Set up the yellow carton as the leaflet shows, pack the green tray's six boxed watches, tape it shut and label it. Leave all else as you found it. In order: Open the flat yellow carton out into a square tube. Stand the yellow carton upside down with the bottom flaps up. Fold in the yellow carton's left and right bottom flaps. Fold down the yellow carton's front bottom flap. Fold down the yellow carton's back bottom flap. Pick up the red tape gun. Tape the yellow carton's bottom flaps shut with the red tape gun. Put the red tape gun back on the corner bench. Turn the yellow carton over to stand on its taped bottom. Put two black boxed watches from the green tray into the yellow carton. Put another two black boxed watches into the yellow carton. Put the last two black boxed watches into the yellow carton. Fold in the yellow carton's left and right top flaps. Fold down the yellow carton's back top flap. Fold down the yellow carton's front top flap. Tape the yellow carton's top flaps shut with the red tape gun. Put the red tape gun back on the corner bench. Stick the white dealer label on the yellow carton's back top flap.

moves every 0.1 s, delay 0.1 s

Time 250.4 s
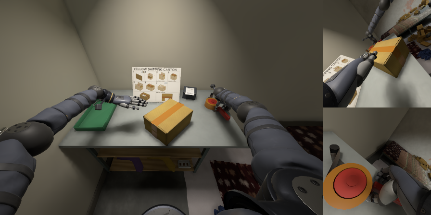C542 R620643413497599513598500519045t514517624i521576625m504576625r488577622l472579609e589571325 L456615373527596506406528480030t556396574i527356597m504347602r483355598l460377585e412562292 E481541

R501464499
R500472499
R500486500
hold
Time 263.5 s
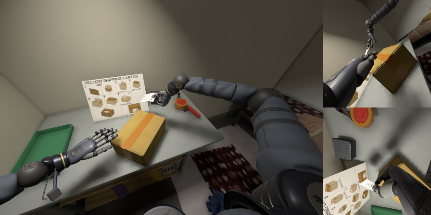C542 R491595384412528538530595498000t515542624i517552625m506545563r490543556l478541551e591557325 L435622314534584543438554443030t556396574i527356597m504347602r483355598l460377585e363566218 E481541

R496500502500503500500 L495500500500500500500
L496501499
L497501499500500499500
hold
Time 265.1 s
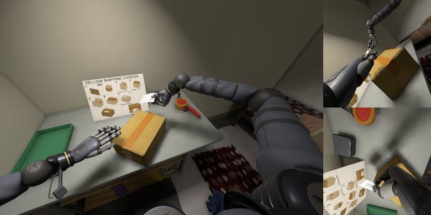C542 R491595384411529536530595499000t515541624i517552626m506545563r490543556l478541551e592557325 L440619316535583544440556443030t556396574i527356597m504347602r483355598l460377585e364566221 E481541

L520490502498499499500
L522492498497500501500e500486519
L522495495495500503500e501488519
L521501490492501505500e501488518
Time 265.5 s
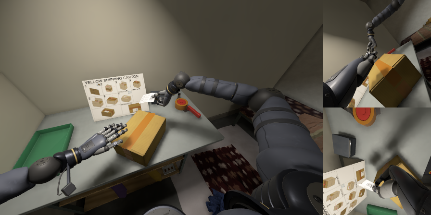C542 R491595384411529536531595499000t515541624i517552626m506545563r490543556l478541551e592557325 L448615316535584542440554441030t556396574i527356597m504347602r483355598l460377585e364562228 E481541

L519504485491502506500
L514507482491503507500e502482516
L511508480490504508500e502482515
L508508480490504508500e502485513
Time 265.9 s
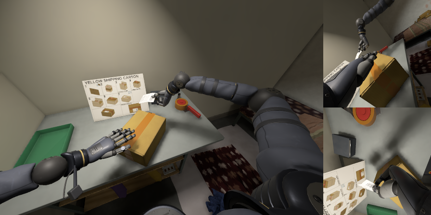C542 R491595384411529536530595499000t515541624i517552626m506545563r490543556l478541551e593557325 L455618309528591529434540437030t556396574i527356597m504347602r483355598l460377585e365557235 E481541

Re501499500 L505507482492504507500e502488509
L503505486494503505500e502489507
L502503491496502503500e501494504
L501500496
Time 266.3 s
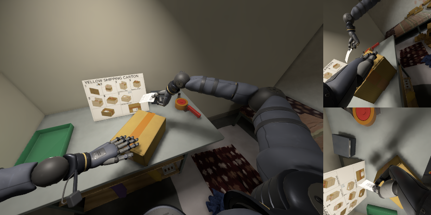C542 R491594384411529536531595499000t515541624i517552626m506545563r490543556l478541551e593556325 L457620302520596518428527437030t556396574i527356597m504347602r483355598l460377585e366551239 E481541

hold
hold
hold
R499501492500490500500
R499501484499480499500
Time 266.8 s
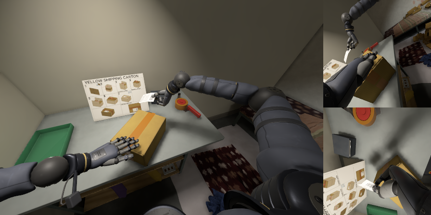C542 R491594384411529536531595499000t515541624i517552626m506545563r490543556l478541551e593556325 L457620301520596517427526437030t556396574i527356597m504347602r483355598l460377585e366550239 E481541

R499501482499475499500
R499500485499474498500
R498499488499474498500
R498498490499475498500
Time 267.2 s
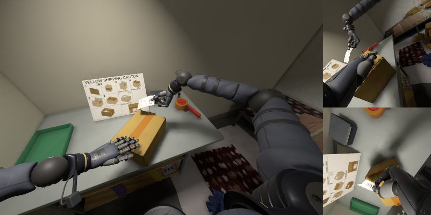C542 R490595376405531505531595508000t515541624i517552626m506545563r490543556l478541551e593558325 L457620301520596517427526437030t556396574i527356597m504347602r483355598l460377585e366550239 E481541

R498498491499475498500
R499497492498474498500
R498498491498474498500
R497499489499475498500
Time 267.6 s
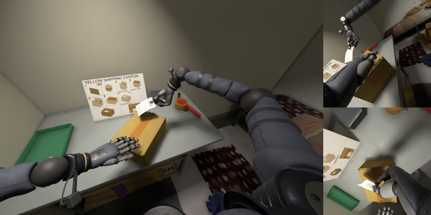C542 R490594371411533470529594517000t515541624i517552626m506545563r490543556l478541551e586559328 L457620301520596517427526437030t556396574i527356597m504347602r483355598l460377585e366550239 E481541

R497501487500475498500
R497503484499475498500
R496505479499475498500
R496507476499475498500
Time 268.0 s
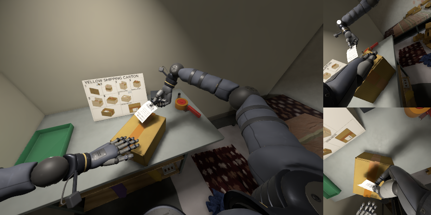C542 R489594364429535439524594525000t515541624i517552626m506545563r490543556l478541551e577559332 L457620301520596517427526437030t556396574i527356597m504347602r483355598l460377585e366550239 E481541

R495509472500475498500
R495510471500476498500
R497507480500485499500
hold
